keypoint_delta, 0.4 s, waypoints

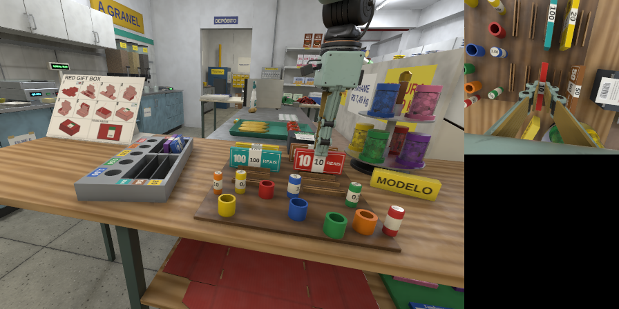R 260 175 564, 0 100 0, 20 0 98, 15. Camera 275, 1 34 94, 100 -4 0

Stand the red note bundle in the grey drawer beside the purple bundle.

R451423513502500515501500484
